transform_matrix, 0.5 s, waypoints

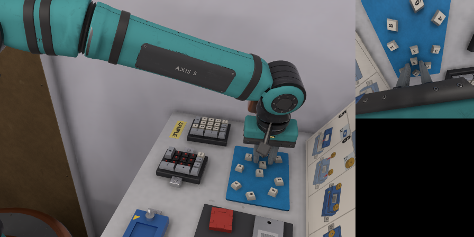R 803 120 26, 3 20 -98, -99 13 0, 23. Camera 623 -497 566, -4 82 -57, 100 3 -1
matrix: -0.130 -0.991 0.027 0.803 -0.970 0.133 0.203 0.120 -0.204 0.000 -0.979 0.026; gripper: 0.023

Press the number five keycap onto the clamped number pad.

matrix: -0.133 -0.991 0.030 0.803 -0.970 0.136 0.203 0.121 -0.205 -0.002 -0.979 0.023; gripper: 0.019
